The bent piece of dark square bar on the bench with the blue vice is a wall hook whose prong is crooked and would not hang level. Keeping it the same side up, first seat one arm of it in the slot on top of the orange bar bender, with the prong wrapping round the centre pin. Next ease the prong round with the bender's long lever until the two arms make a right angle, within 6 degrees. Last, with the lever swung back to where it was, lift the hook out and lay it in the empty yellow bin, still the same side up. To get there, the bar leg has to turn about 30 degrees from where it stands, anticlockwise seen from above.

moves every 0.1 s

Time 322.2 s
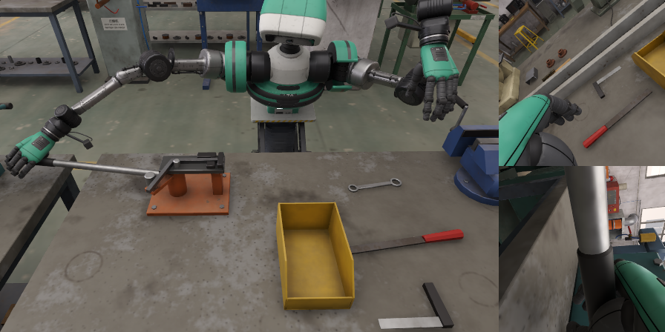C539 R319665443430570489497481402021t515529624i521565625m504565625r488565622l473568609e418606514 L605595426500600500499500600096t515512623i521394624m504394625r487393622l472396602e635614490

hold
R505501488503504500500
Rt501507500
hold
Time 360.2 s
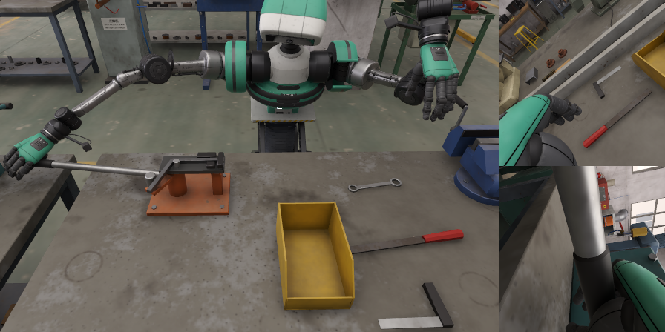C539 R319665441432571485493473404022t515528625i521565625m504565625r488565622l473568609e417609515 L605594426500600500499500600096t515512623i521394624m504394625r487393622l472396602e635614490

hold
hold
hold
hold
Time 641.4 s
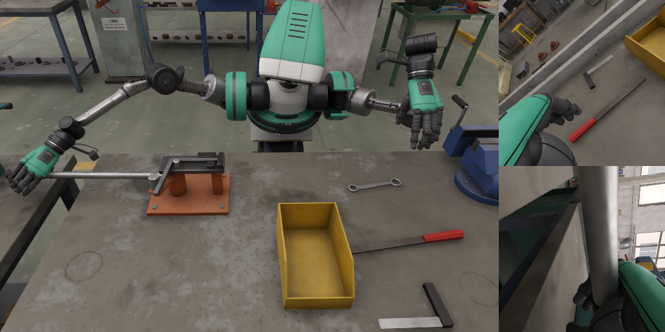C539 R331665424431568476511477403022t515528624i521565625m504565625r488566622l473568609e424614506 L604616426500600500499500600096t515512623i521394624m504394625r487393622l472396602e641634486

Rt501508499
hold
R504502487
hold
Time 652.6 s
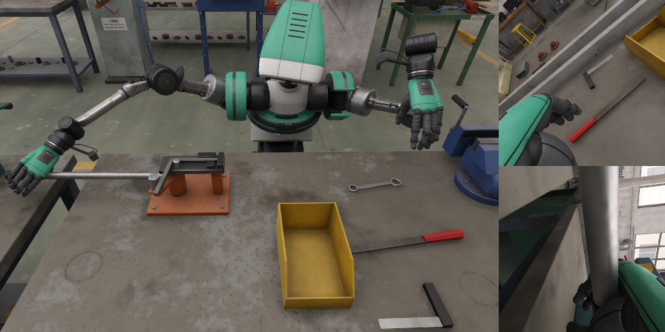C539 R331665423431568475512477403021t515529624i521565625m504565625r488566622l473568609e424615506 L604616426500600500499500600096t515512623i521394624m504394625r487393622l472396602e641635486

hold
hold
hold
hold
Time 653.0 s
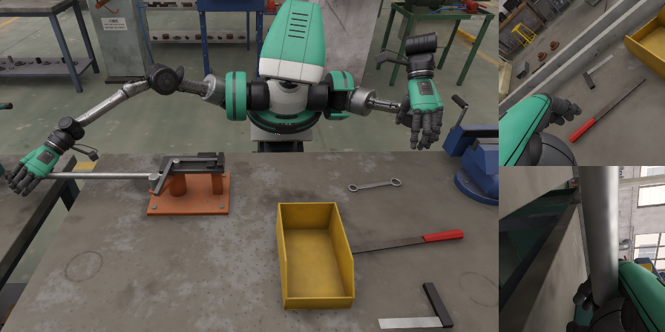C539 R331665423431568475512477403021t515529624i521565625m504565625r488566622l473568609e424615506 L604616426500600500499500600096t515512623i521394624m504394625r487393622l472396602e641634486

hold
hold
hold
hold
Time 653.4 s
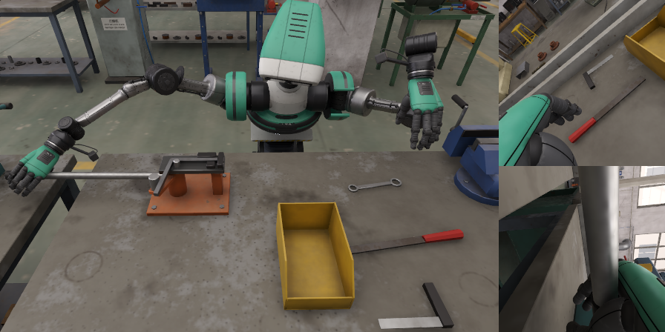C539 R331665423431567475512477403021t515529624i521565625m504565625r488566622l473568609e424615506 L604616426500600500499500600096t515512623i521394624m504394625r487393622l472396602e641634486

hold
hold
hold
Rt501508499
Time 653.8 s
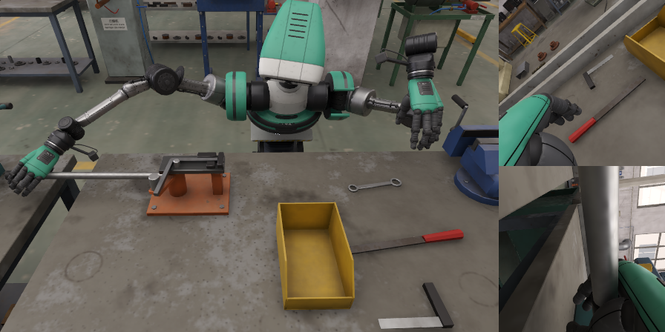C539 R331665423431568475512477403021t515529624i521565625m504565625r488566622l473568609e424615506 L604616426500600500499500600096t515512623i521394624m504394625r487393622l472396602e641634486

hold
hold
hold
hold
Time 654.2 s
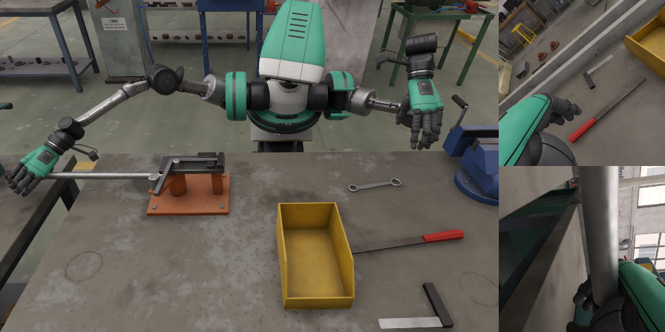C539 R331665423431568475512477403021t515529624i521565625m504565625r488566622l473568609e424615506 L604616426500600500499500600096t515512623i521394624m504394625r487393622l472396602e641634486

hold
R505502487
hold
hold
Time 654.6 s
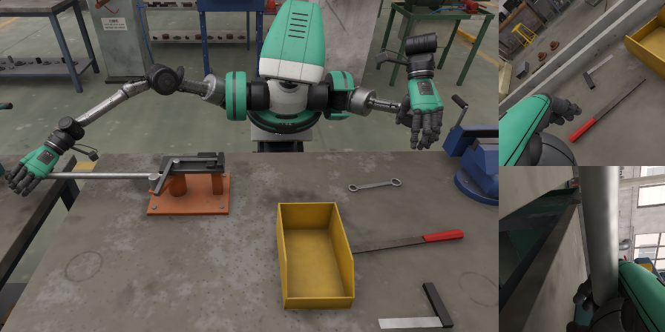C539 R331665423431568475512477403021t515529624i521565625m504565625r488566622l473568609e424615506 L604616426500600500499500600096t515512623i521394624m504394625r487393622l472396602e641634486

hold
R505501487
Rt501507499
hold
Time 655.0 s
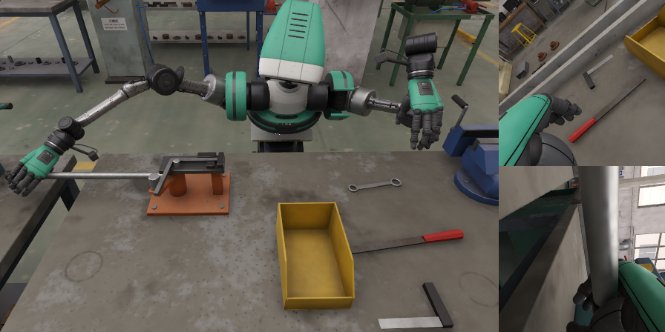C539 R331665423431568475512477403021t515529624i521565625m504565625r488566622l473568609e424615506 L604616426500600500499500600096t515512623i521394624m504394625r487393622l472396602e641635486

hold
hold
hold
R505502487504505499500
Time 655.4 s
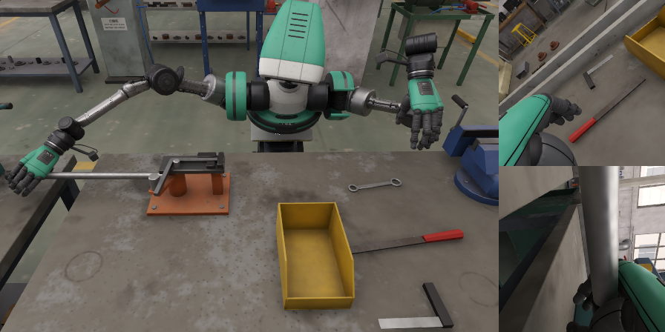C539 R331665423431567475512477403021t515529624i521565625m504565625r488566622l473568609e424615506 L604616426500600500499500600096t515512623i521394624m504394625r487393622l472396602e641634486

hold
hold
hold
R504501487504506500500t502508500
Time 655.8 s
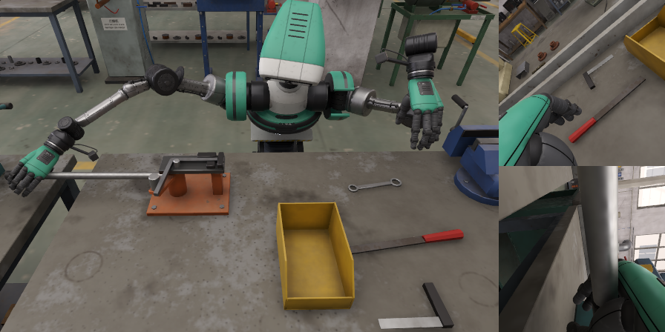C539 R331665423431568474513477404021t515529624i521565625m504565625r488566622l473568609e424615506 L604616426500600500499500600096t515512623i521394624m504394625r487393622l472396602e641634486

hold
hold
hold
hold
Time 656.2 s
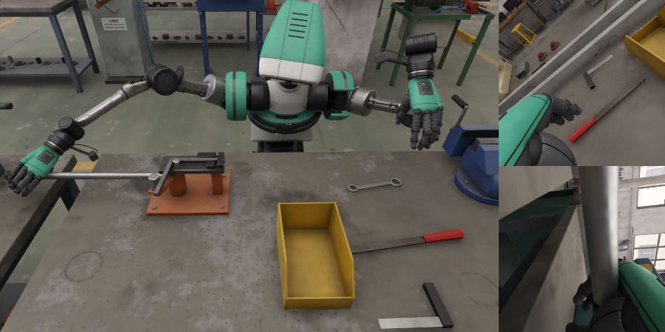C539 R331665423431568474513477404022t515528625i521565625m504565625r488566622l473568609e424615506 L604616426500600500499500600096t515512623i521394624m504394625r487393622l472396602e641635486

Rt501510498
hold
hold
hold
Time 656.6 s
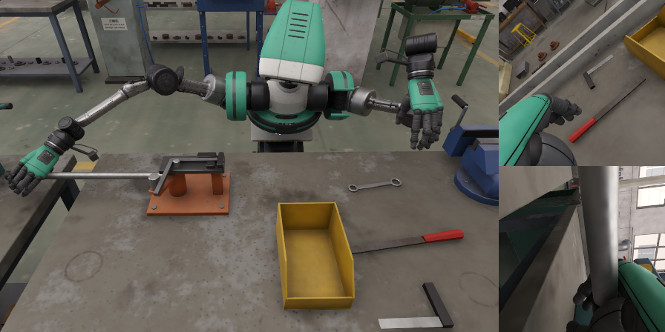C539 R331665423431567474513476404020t515530624i521565625m504565625r488566622l473568609e424615506 L604616426500600500499500600096t515512623i521394624m504394625r487393622l472396602e641634486

hold
Rt501507499
hold
hold
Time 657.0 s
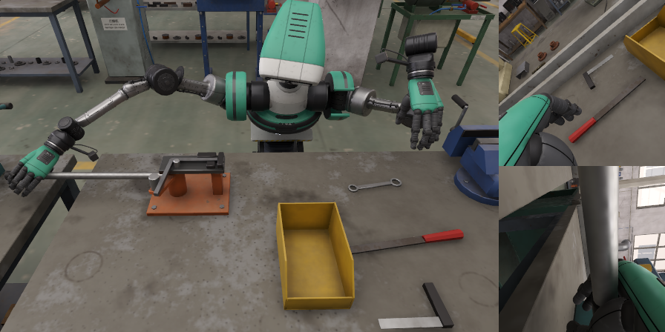C539 R331665423431567474513476404020t515530624i521565625m504565625r488566622l473568609e424615506 L604616426500600500499500600096t515512623i521394624m504394625r487393622l472396602e641634486

Rt501507499
hold
hold
Rt501506499
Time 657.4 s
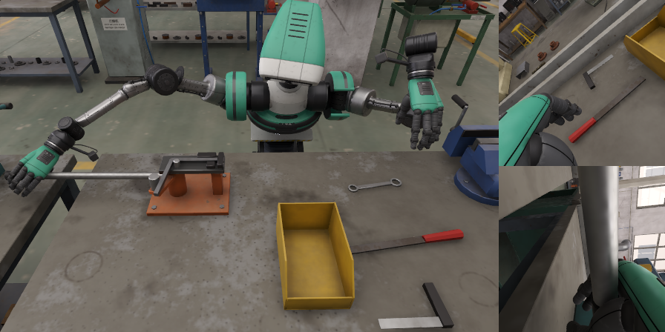C539 R331665423431567474513476404020t515529624i521565625m504565625r488566622l473568609e424615506 L604616426500600500499500600096t515512623i521394624m504394625r487393622l472396602e641634486

hold
Rt501506500
hold
hold
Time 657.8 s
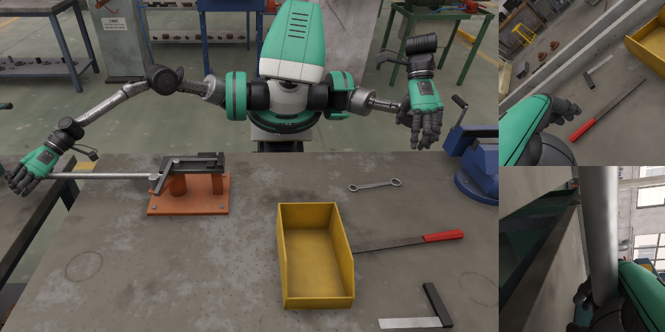C539 R331665423431568474513476404022t515527625i521565625m504565625r488566622l473568609e424615506 L604616426500600500499500600096t515512623i521394624m504394625r487393622l472396602e641634486

hold
Rt502509499
hold
Rt502510499
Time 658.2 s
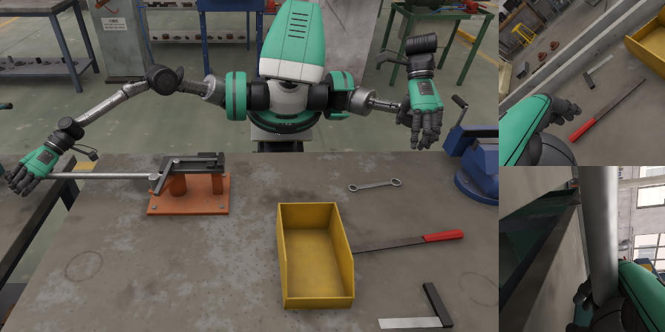C539 R331665423431568474513476404023t515527625i521565625m504565625r488566622l473568609e424615506 L604616426500600500499500600096t515512623i521394624m504394625r487393622l472396602e641634486

hold
hold
hold
Rt501509498
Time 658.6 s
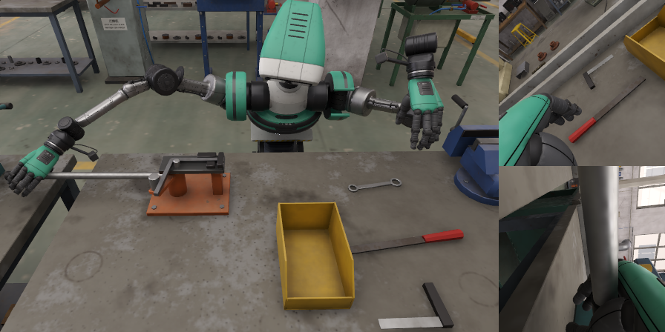C539 R331665423431568474513477404022t515528625i521565625m504565625r488566622l473568609e424615506 L604616426500600500499500600096t515512623i521394624m504394625r487393622l472396602e641634486

hold
hold
Rt501508499
hold
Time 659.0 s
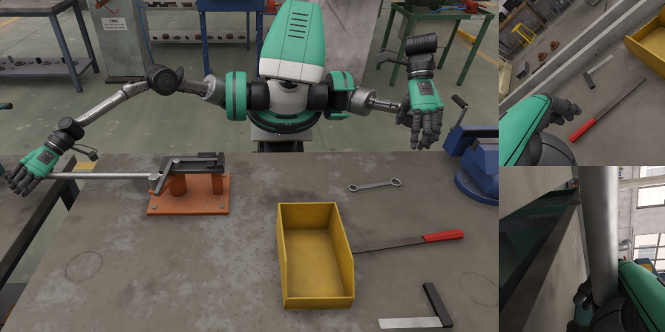C539 R331665423431568474513477404020t515530624i521565625m504565625r488566622l473568609e424615506 L604616426500600500499500600096t515512623i521394624m504394625r487393622l472396602e641634486

Rt501507499
Rt501507499
hold
hold
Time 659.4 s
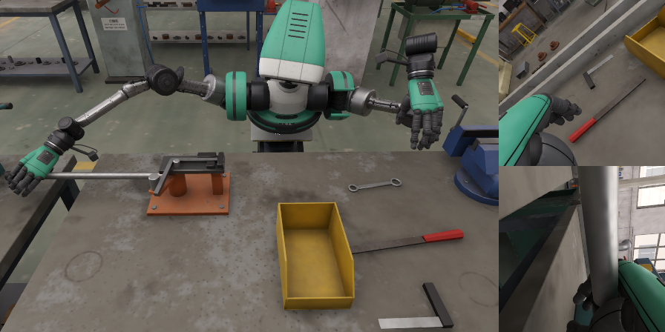C539 R331665423431568474513477404020t515530624i521565625m504565625r488566622l473568609e424615506 L604616426500600500499500600096t515512623i521394624m504394625r487393622l472396602e641634486

Rt501506500
hold
hold
hold
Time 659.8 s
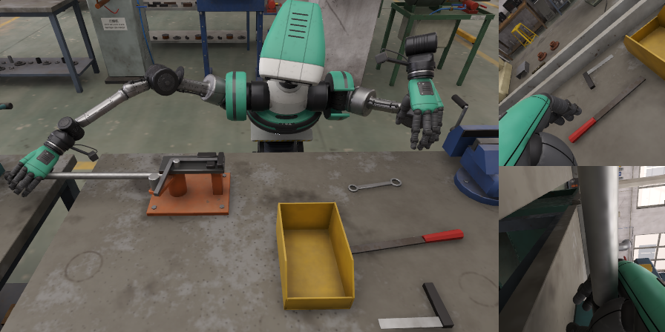C539 R331665423431568474513477404022t515528625i521565625m504565625r488566622l473568609e424615506 L604616426500600500499500600096t515512623i521394624m504394625r487393622l472396602e641634486

hold
hold
Rt501509499
hold
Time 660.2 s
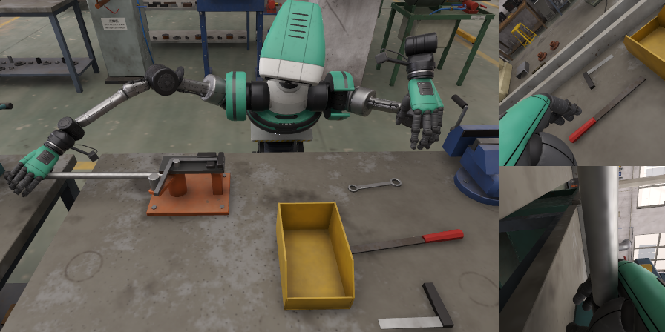C539 R331665423431568474513477404022t515528625i521565625m504565625r488566622l473568609e424615506 L604616426500600500499500600096t515512623i521394624m504394625r487393622l472396602e641634486

hold
R505501487
hold
hold
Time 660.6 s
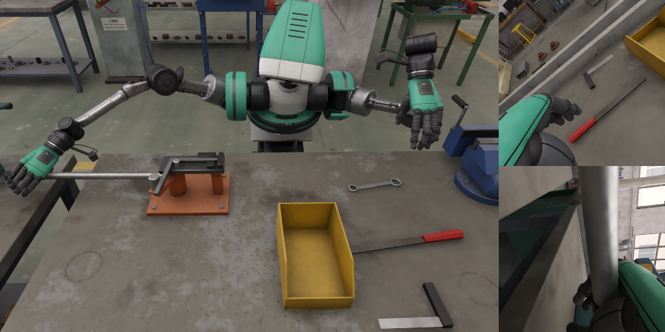C539 R331665423431568475513477404022t514528625i521565625m504565625r488566622l473568609e424615506 L604616426500600500499500600096t515512623i521394624m504394625r487393622l472396602e641634486

Rt502509498
hold
hold
hold
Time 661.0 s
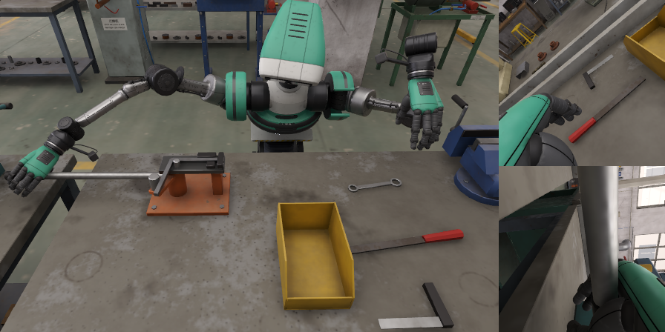C539 R331665423431568474513477404020t515530624i521565625m504565625r488566622l473568609e424615506 L604616426500600500499500600096t515512623i521394624m504394625r487393622l472396602e641634486

hold
Rt501506500
hold
hold
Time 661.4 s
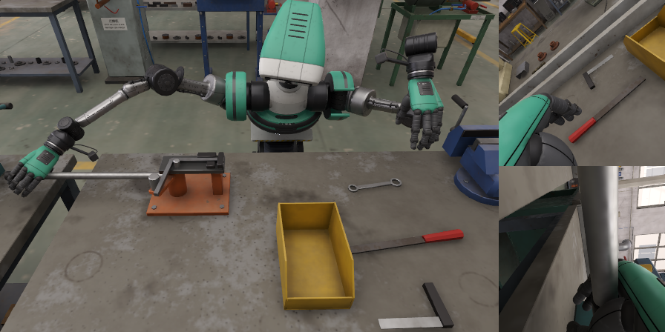C539 R331665423431568474513477404021t515529624i521565625m504565625r488566622l473568609e424615506 L604616426500600500499500600096t515512623i521394624m504394625r487393622l472396602e641634486

hold
hold
Rt502508499
hold
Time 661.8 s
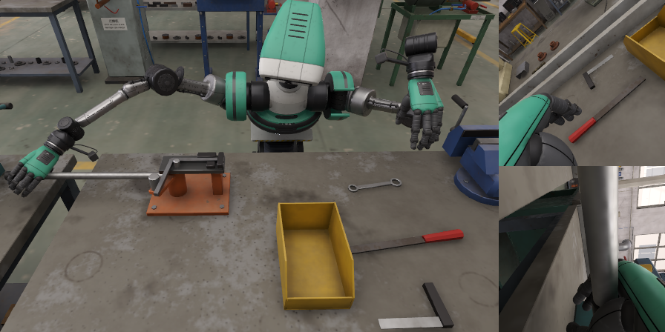C539 R331665423431568474513477404022t515528625i521565625m504565625r488566622l473568609e424615506 L604616426500600500499500600096t515512623i521394624m504394625r487393622l472396602e641634486

hold
hold
hold
Rt502508499
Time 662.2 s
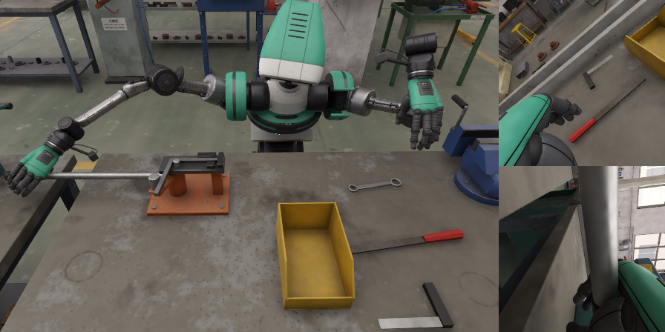C539 R331665423431568475513477404021t515529624i521565625m504565625r488566622l473568609e424615506 L604616426500600500499500600096t515512623i521394624m504394625r487393622l472396602e641634486

hold
hold
hold
hold
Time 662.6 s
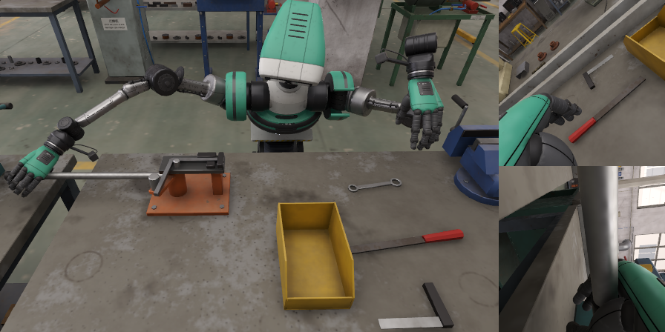C539 R331665423431568475513477404021t515529624i521565625m504565625r488566622l473568609e424615505 L604616426500600500499500600096t515512623i521394624m504394625r487393622l472396602e641634486

hold
hold
hold
hold
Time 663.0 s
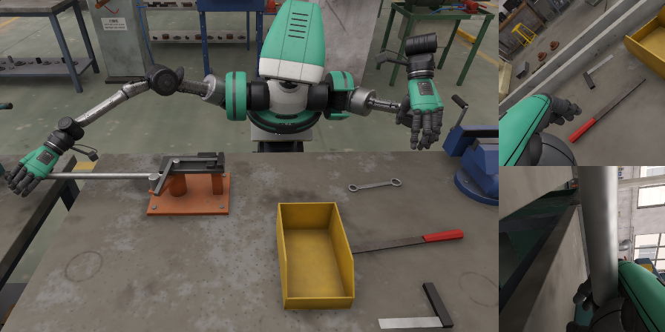C539 R331665423431568475513477404021t515529624i521565625m504565625r488566622l473568609e424615505 L604616426500600500499500600096t515512623i521394624m504394625r487393622l472396602e641634486

R505501487
hold
Rt501508499
hold
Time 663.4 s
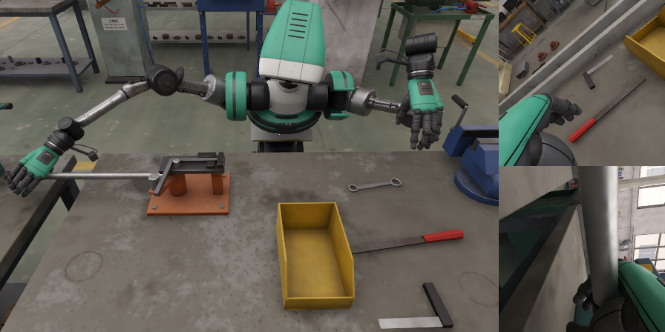C539 R331665423431568475513477404021t515529624i521565625m504565625r488566622l473568609e424615505 L604616426500600500499500600096t515512623i521394624m504394625r487393622l472396602e641634486

hold
hold
hold
hold
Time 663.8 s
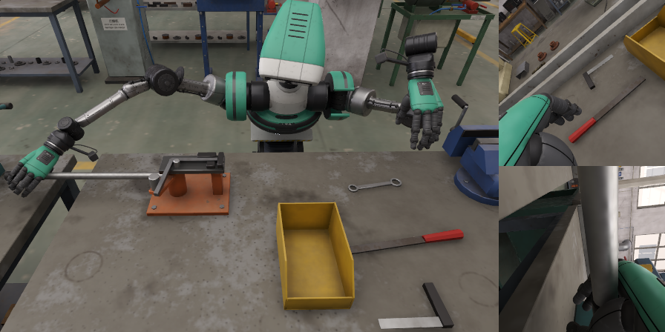C539 R331665423431568474513477404021t515529624i521565625m504565625r488566622l473568609e424615505 L604616426500600500499500600096t515512623i521394624m504394625r487393622l472396602e641634486

hold
R505501487504505500500
hold
hold
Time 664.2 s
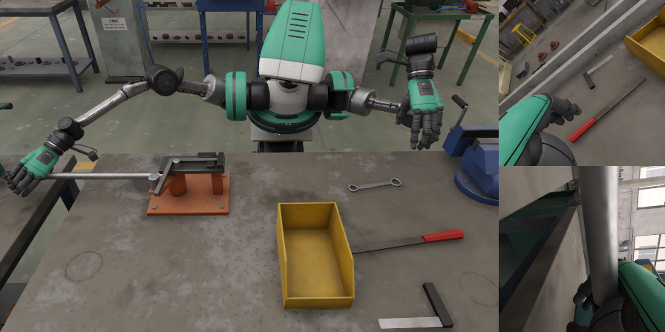C539 R331665423431568474513477404021t515529624i521565625m504565625r488566622l473568609e424615506 L604616426500600500499500600096t515512623i521394624m504394625r487393622l472396602e641634486

hold
hold
hold
hold
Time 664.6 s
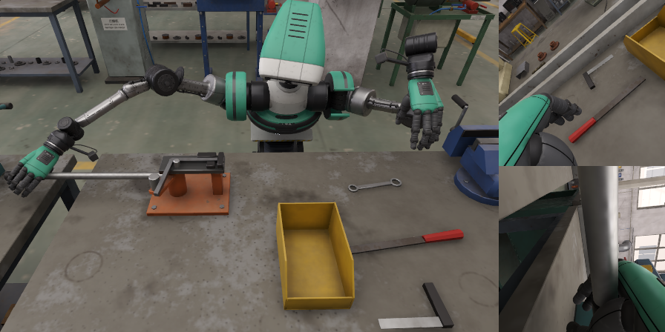C539 R331665423431568474513477404021t515529624i521565625m504565625r488566622l473568609e424615505 L604616426500600500499500600096t515512623i521394624m504394625r487393622l472396602e641634486

hold
hold
hold
Rt502508499
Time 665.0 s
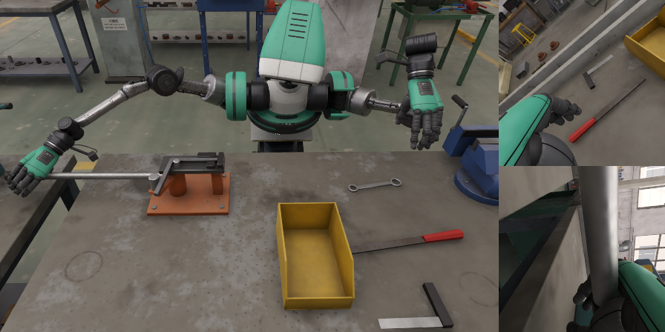C539 R331665423431568474513477404021t515529624i521565625m504565625r488566622l473568609e424615505 L604616426500600500499500600096t515512623i521394624m504394625r487393622l472396602e641634486

hold
hold
hold
hold
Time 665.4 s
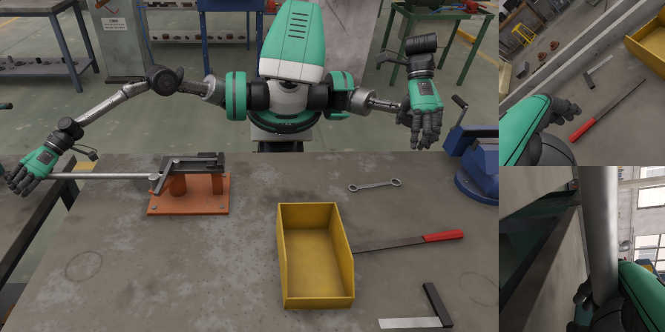C539 R331665423431568474513477404021t515529624i521565625m504565625r488566622l473568609e424615505 L604616426500600500499500600096t515512623i521394624m504394625r487393622l472396602e641634486

R505501487t502509499
hold
hold
hold
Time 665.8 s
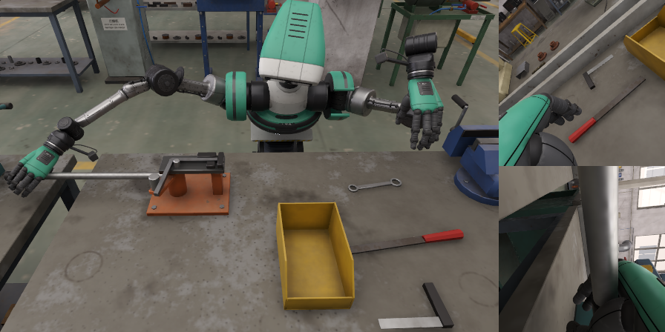C539 R331665423431568474513477404020t515530624i521565625m504565625r488566622l473568609e424615505 L604616426500600500499500600096t515512623i521394624m504394625r487393622l472396602e641634486

hold
Rt502508499
hold
hold
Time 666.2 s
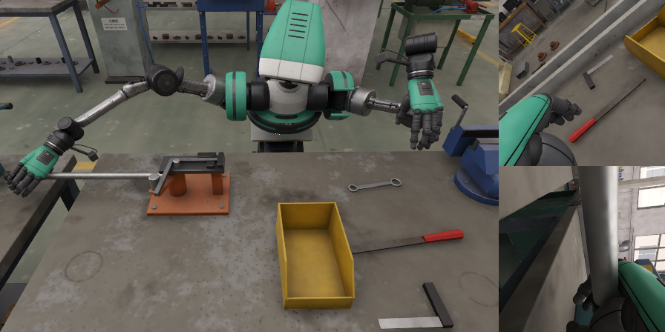C539 R331665423431568474513477404020t515529624i521565625m504565625r488566622l473568609e424615505 L604616426500600500499500600096t515512623i521394624m504394625r487393622l472396602e641634486

hold
R505501486
Rt501508499
hold
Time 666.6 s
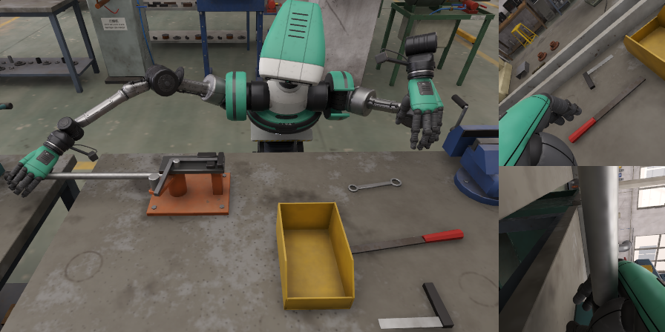C539 R331665423431568474513477404020t515529624i521565625m504565625r488566622l473568609e424615505 L604616426500600500499500600096t515512623i521394624m504394625r487393622l472396602e641634486

Rt501507499
hold
hold
hold
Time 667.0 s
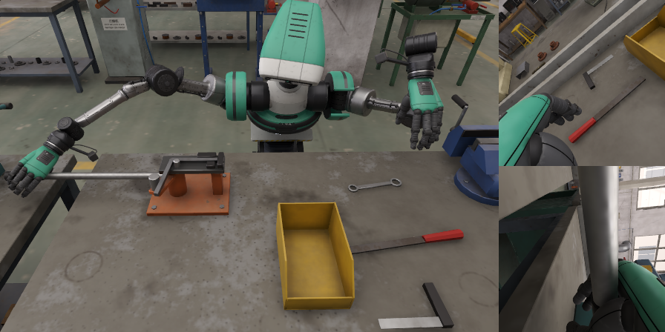C539 R331665423431567474514476404021t515529624i521565625m504565625r488566622l473568609e424615505 L604616426500600500499500600096t515512623i521394624m504394625r487393622l472396602e641634486

hold
hold
hold
hold
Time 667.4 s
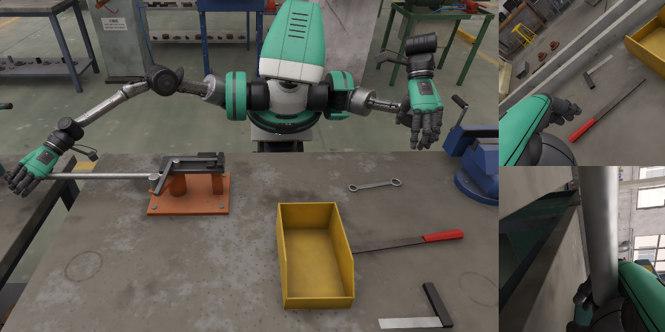C539 R331665422431567474514476404021t515529624i521565625m504565625r488566622l473568609e424615505 L604616426500600500499500600096t515512623i521394624m504394625r487393622l472396602e641634486

Rt501508499
hold
hold
hold
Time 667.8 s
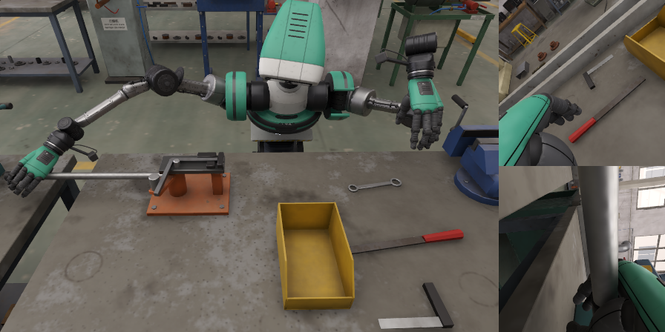C539 R331665422431567474514476404021t515529624i521565625m504565625r488566622l473568609e424615505 L604616426500600500499500600096t515512623i521394624m504394625r487393622l472396602e641634486

hold
hold
hold
hold
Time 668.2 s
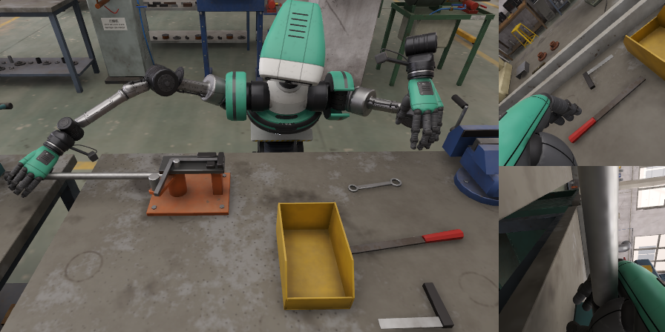C539 R331665422431567474514476404021t515529624i521565625m504565625r488566622l473568609e424615505 L604616426500600500499500600096t515512623i521394624m504394625r487393622l472396602e641634486

hold
Rt501509499
hold
hold
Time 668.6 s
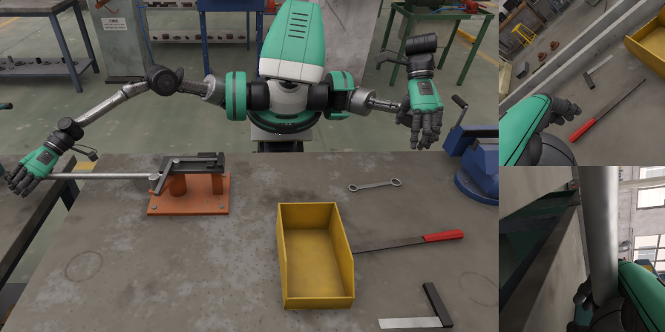C539 R331665422431567474514476404021t515529624i521565625m504565625r488566622l473568609e424615505 L604616426500600500499500600096t515512623i521394624m504394625r487393622l472396602e641634486

hold
hold
hold
hold
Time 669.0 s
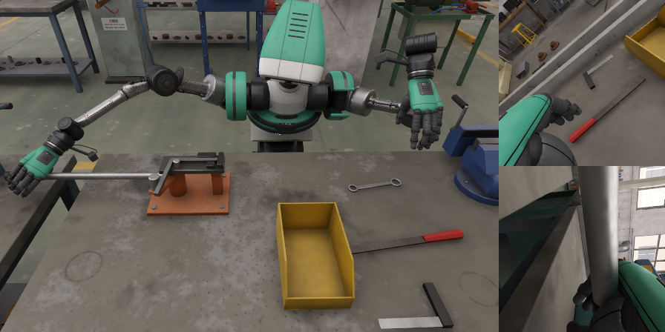C539 R331665422431567474514476404021t515529624i521565625m504565625r488566622l473568609e424615505 L604616426500600500499500600096t515512623i521394624m504394625r487393622l472396602e641634486

hold
Rt502508499
hold
hold
